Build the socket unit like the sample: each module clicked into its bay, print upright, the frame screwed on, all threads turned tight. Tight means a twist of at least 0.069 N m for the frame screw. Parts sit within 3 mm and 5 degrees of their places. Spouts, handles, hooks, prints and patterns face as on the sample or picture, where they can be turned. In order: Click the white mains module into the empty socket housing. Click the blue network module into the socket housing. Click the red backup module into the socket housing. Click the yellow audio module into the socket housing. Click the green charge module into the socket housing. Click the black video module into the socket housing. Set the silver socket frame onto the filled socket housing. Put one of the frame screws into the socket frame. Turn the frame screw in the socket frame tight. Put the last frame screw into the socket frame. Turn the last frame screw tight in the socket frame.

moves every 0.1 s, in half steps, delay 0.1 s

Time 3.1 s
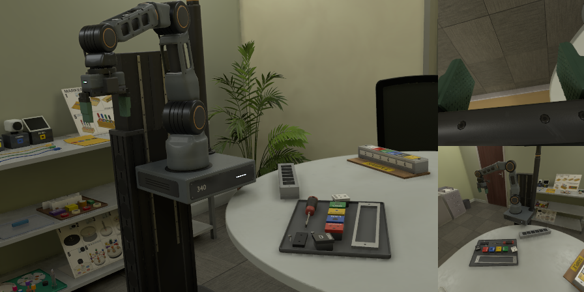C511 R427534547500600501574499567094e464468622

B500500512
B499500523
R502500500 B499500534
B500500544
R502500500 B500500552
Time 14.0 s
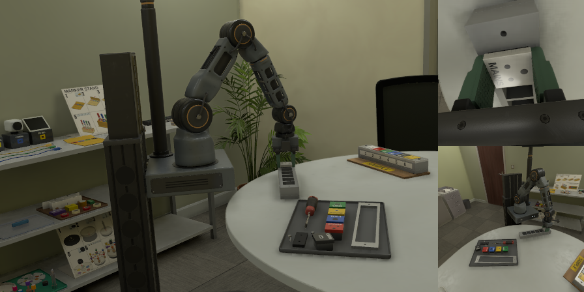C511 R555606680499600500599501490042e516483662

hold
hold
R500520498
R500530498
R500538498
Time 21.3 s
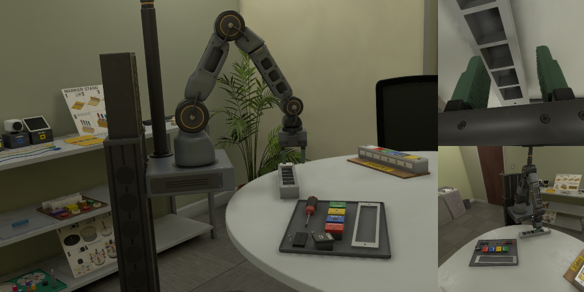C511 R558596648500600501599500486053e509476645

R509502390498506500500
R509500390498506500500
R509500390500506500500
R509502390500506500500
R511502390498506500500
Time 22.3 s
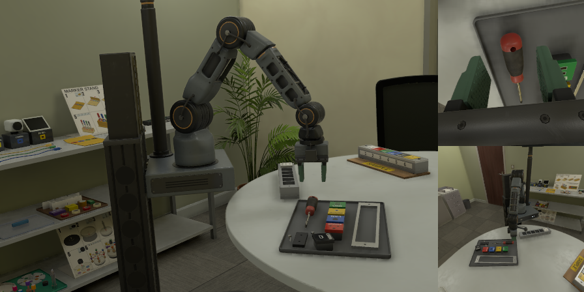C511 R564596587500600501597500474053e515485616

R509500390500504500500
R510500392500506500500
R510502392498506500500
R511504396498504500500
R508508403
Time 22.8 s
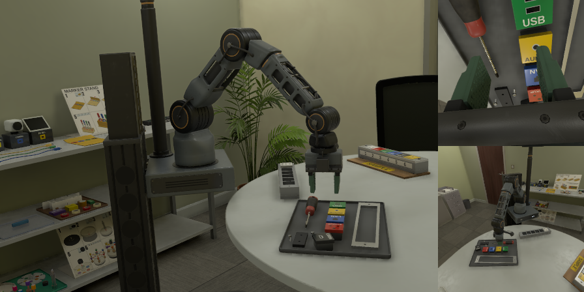C511 R567597558500600501595501470053e517496602

R507512422500502498500
R505518447
R503516472
R501508489498500500500
hold
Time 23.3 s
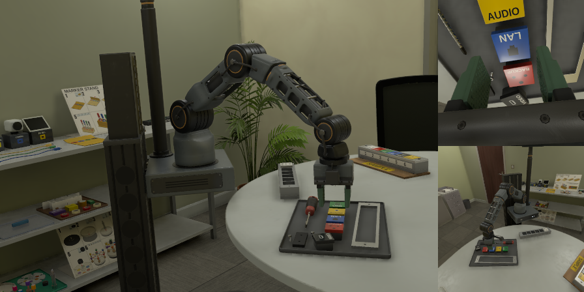C511 R568600543500600501595500468053e519504595

hold
hold
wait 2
R500502502
hold
hold
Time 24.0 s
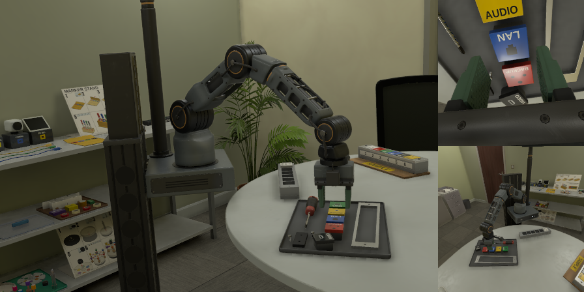C511 R568600543500600500595500468053e519504595

hold
R500512500
R500524500
R502534500
R500536500
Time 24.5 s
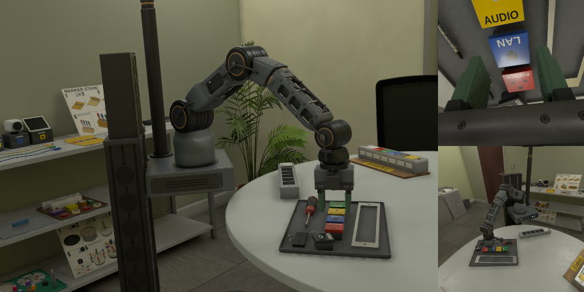C511 R568605543500600500595500468053e520506594

R500532500
R500524500
hold
hold
R500500500
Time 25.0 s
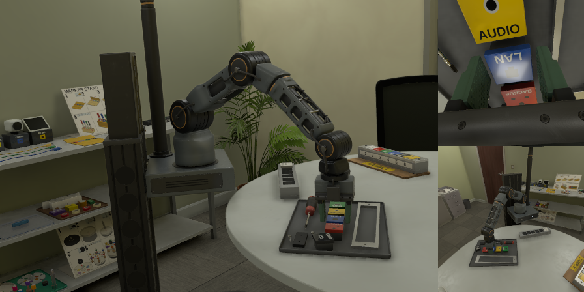C511 R568610543500600500595500468053e521509592

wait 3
R500500500500500500460
R500500500500500500460
R500500500500500500460
hold
R500498500500500500460
R500498500500500500490
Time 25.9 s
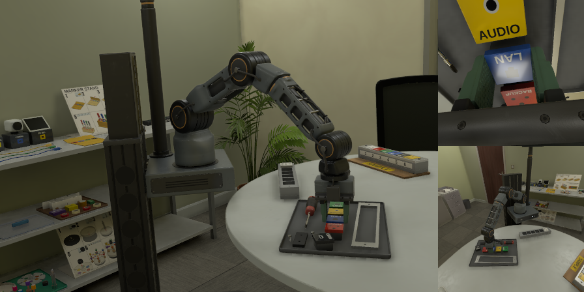C511 R568610543500600500595500468042e521509592

R500492500500500500490
R500478500500500500490
R499454504
R499432511500498500500
R494428534500490500500
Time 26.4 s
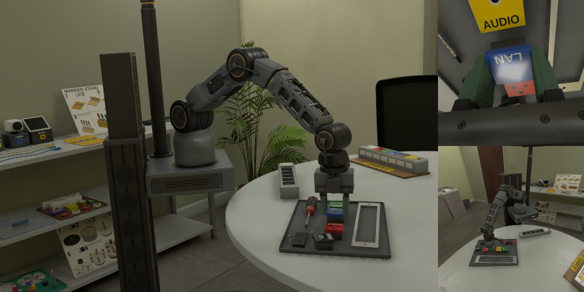C511 R568601544500600500595500469042e519503595

R490444566500476502500
R486464590500462502500
R485480603500448502500
R485490605500440500500
R485498605502440500500
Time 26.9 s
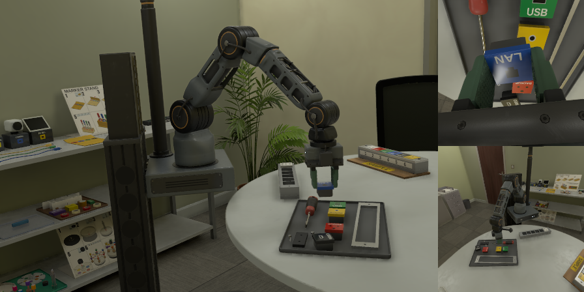C511 R565591567500600500600500507042e514488609

R483500605502440501500
R483500605500440502500
R484500607500438500500
R486502607500438500500
R485500605500440500500
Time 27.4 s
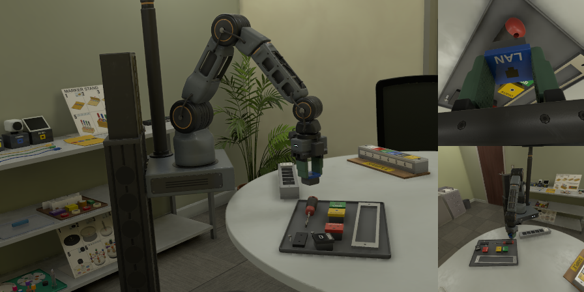C511 R560591595500600500580500559042e509479623

R485500605500440500500
R483500605502440500500
R485500605502440500500
R485500605500440500500
R486502607500442500500
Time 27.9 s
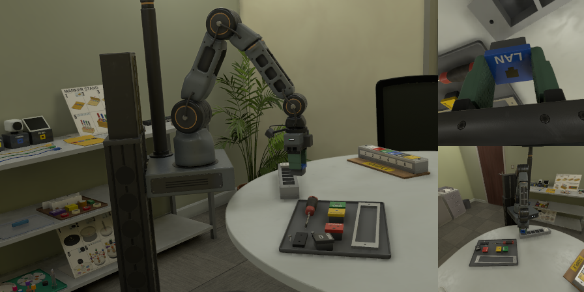C511 R556591623500600499537501593042e504474635

R485504603502452501500
R487508594502466501500
R491512577502482500500
R495516553500494500500
R497514528
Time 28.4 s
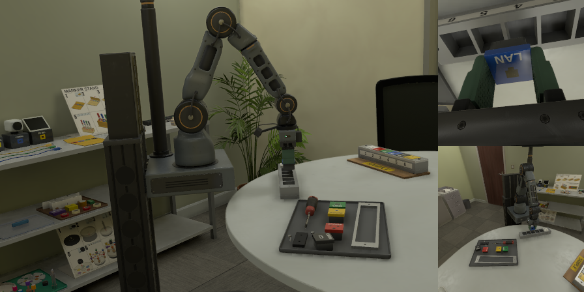C511 R552594645500600499510501600042e504474644

R499508511
R500502502502500500500
hold
hold
hold
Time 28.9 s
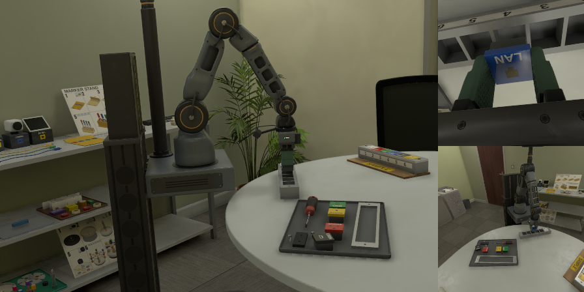C511 R552595646500600500510500600042e505474644

R500508500
R500518502
R500520502
R500516500
R500514500
R500512500
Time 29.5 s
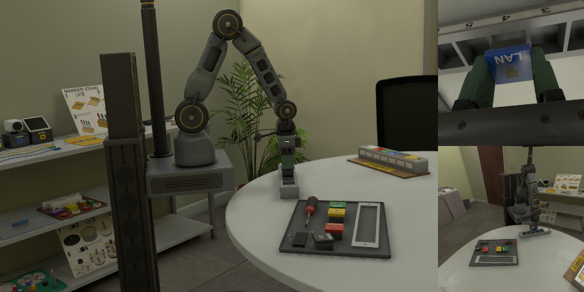C511 R552599647500600500510500600042e509476644

R500510500
R500510500
R500508500
hold
hold
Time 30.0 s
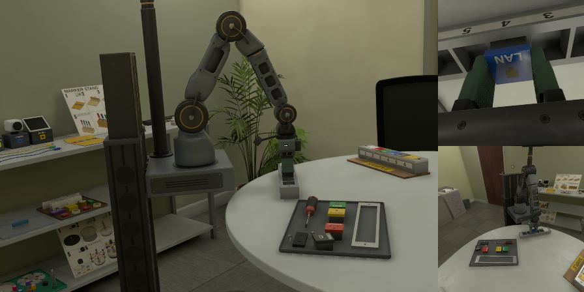C511 R552601647500600500510500600042e511477644

hold
R500506500
R500514500
R500518500
R500516500
R500514500
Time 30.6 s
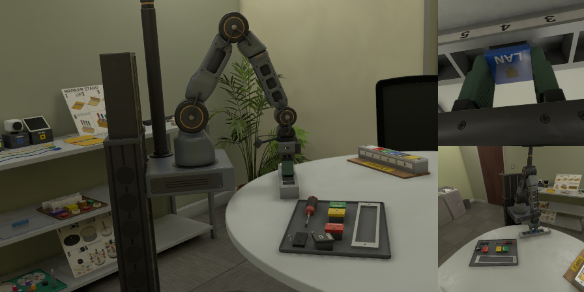C511 R552604647500600500510500600042e514479645

R500514500
R500514500
R500518500
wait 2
R500522500
R500524500
R500526500
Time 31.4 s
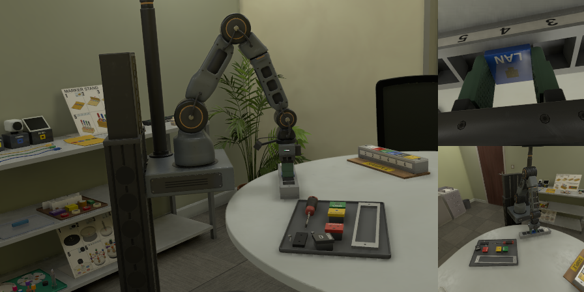C511 R552605647500600500510500600042e514479645

R500528500
R502528500
hold
hold
R502512500
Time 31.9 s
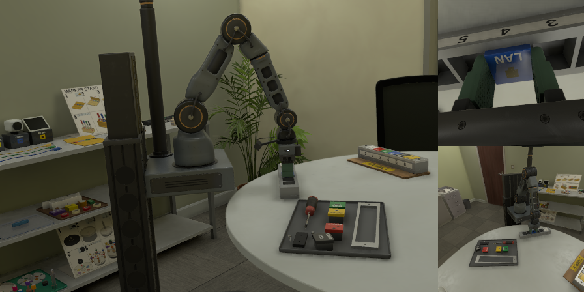C511 R552605647499600501510499600042e515479645

R502500500
R502496500
hold
hold
R500500500500500500500
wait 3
R500500500500500500511
hold
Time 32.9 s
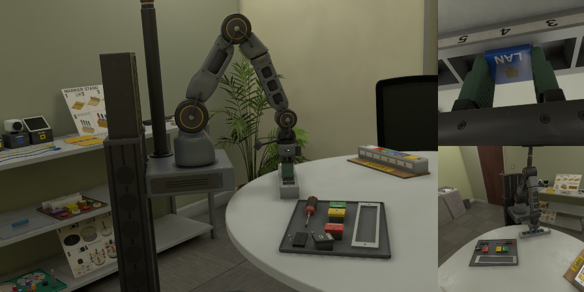C511 R552605647499600501510499600042e514479645

hold
hold
R500498500
R500486500
R501468496
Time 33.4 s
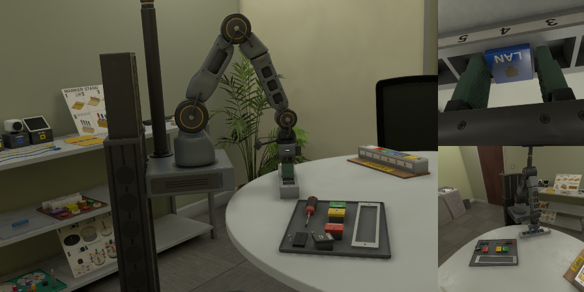C511 R552605647499600501510499600053e514479645

R503460470498500500500
R505462437
R508474409500502500500
R511486396500506500500
R511496390500506500500
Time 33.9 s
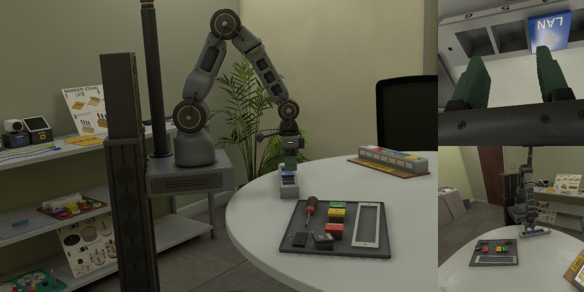C511 R554596630499600501512500599053e507475637

R511500388498506500500
R511502388498506500500
R511502388498506499500
R511500388498506499500
R511500388498506500500
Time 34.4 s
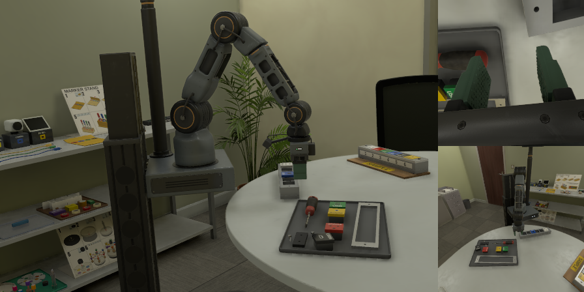C511 R557596600500600500517500599053e510479624

R513502387500506500500
R513502387500506500500
R511500388498506500500
R511500388498506500500
R511502388498506500500
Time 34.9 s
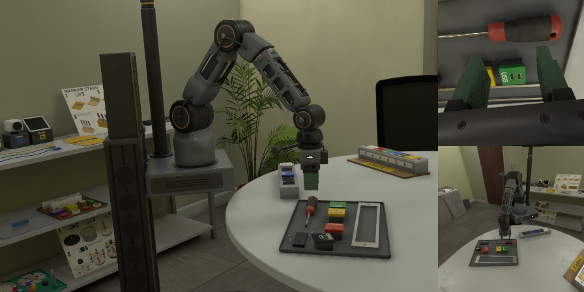C511 R560596573500600500522500598053e512485613

R511502388500506500500
R511502390500506498500
R511502390498506499500
R512504394498504500500
R510508402498504500500
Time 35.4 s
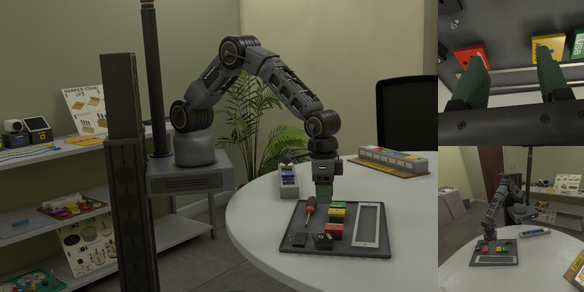C511 R563596541500600500527500596053e516501595

R509514428
R505518453
R505514478
hold
R500500500
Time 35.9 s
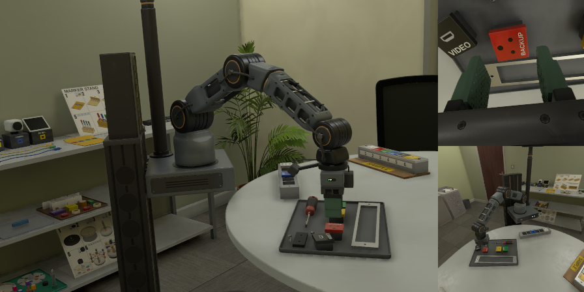C511 R565600530500600500528500596053e517510588

hold
R500502500
R500510500
R500524500
R500536500502500500500
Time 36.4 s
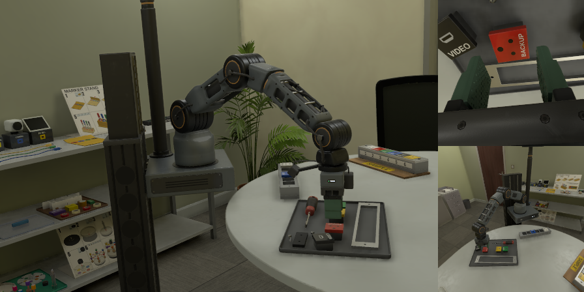C511 R565602530500600500528500596053e517511588

R500540500
R500534500
R500526500
R500514500
hold
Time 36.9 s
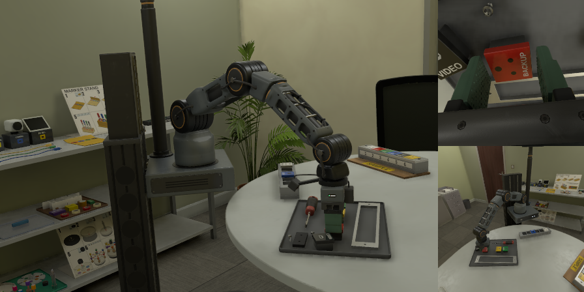C511 R564610530500600501528499596053e519516586

hold
R500500500500498500460
R500500500500498500460
R500500500500500500460
hold
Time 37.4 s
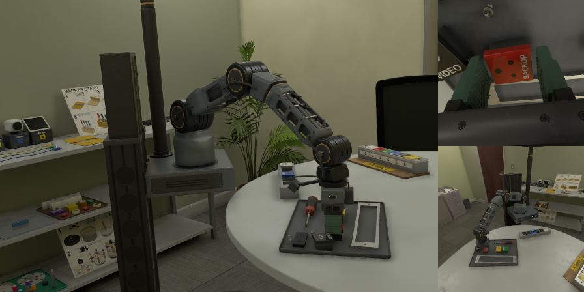C511 R564610530500600501528499596052e519516586

R500500500500500500460
R500500500500500500490
R500498500500500500490
R500486500500500500490
R500470500500500500490
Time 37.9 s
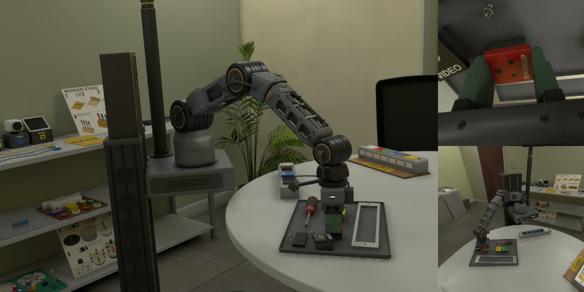C511 R564609530500600501528499596042e518515586

R500448506
R498428517500498500500
R497430546500492500500
R495448578500484500500
R494470598500472502500
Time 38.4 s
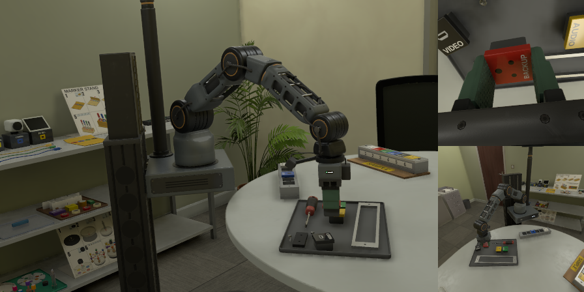C511 R564595536500600500524500597042e516505591

R493484605500464502500
R494496607500458500500
R494500607502456500500
R492500607502454501500
R492500607500454502500
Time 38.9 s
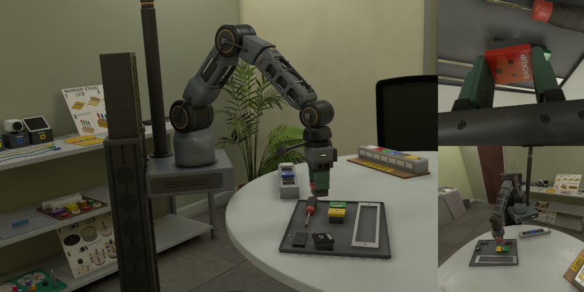C511 R562592567500600500484500599042e512487609

R494500607500456500500
R494500607500456500500
R494500607502456500500
R494500607502454500500
R494500607500454500500
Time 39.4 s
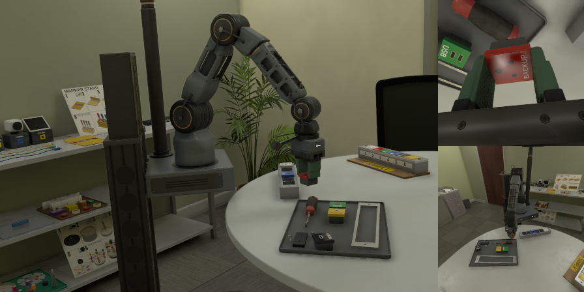C511 R560592593500600500449500586042e510480621

R494500607500456500500
R492500607502456500500
R494500607502456500500
R494500609500456500500
R494500609500454500500
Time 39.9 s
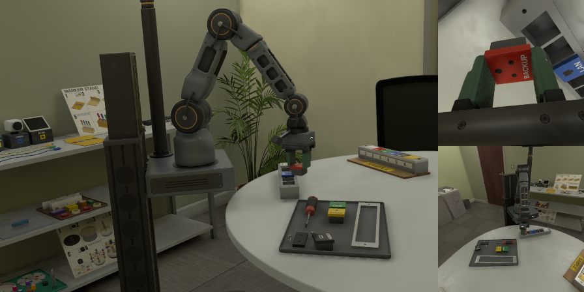C511 R557592624500600500416500554042e506475636

R494500607502454500500
R494500607502456501500
R494500609502460501500
R494502609502464500500
R495504602502472500500
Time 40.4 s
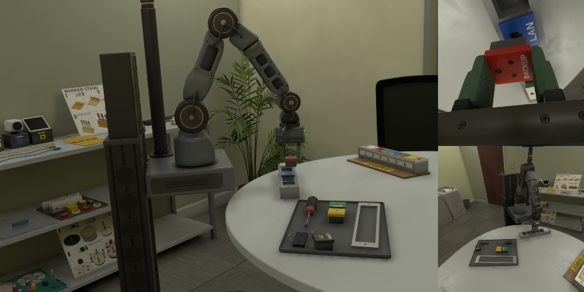C511 R555592650500600500402500521042e504474644

R497508594502482500500
R497512571
R499516546
R502512522
R502506508500500500500
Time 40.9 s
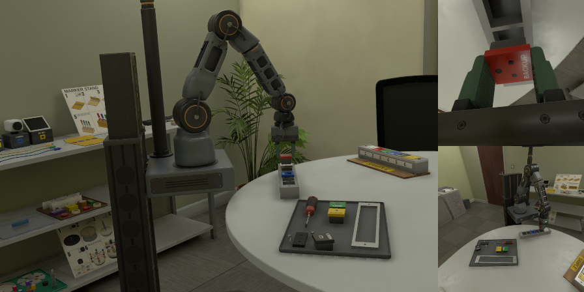C511 R554595669500600500400500510042e506476653

hold
hold
R502508500
R501518498498500500500
R501520498
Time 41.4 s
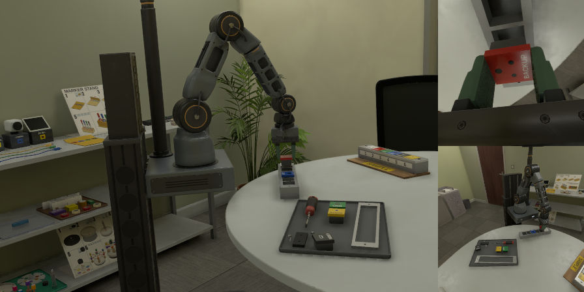C511 R554597669500600500400500510042e508477654

R500518500
R500516500
R500516500
R500516500
R500518500
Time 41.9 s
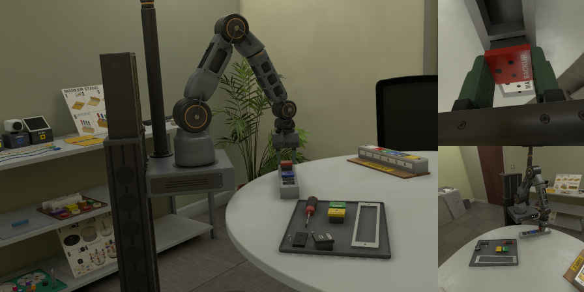C511 R554601669500600499400500510042e511478655

R500520500
R500520500
R500518500
R500514500
R500514500
